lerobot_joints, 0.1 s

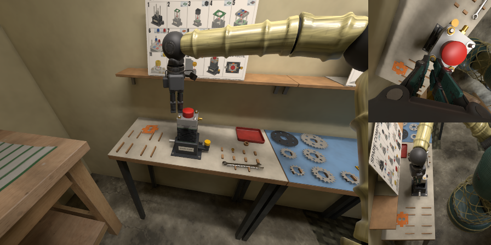R joints 128 23 72 100 -56 -83 -27, 664 45 221, 0 1 -100, -99 -11 0, 13. Torso joints 443. Camera 138 2 509, 82 2 -57, 2 -100 0
{"j1.pos": 127.9, "j2.pos": 23.3, "j3.pos": 72.2, "j4.pos": 99.9, "j5.pos": -56.1, "j6.pos": -83.2, "j7.pos": -26.9, "grip.pos": 11, "t1.pos": 442.7}

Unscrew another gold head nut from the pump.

{"j1.pos": 130.3, "j2.pos": 22.1, "j3.pos": 68.5, "j4.pos": 98.6, "j5.pos": -53.5, "j6.pos": -81.3, "j7.pos": -9.0, "grip.pos": 24, "t1.pos": 441.9}
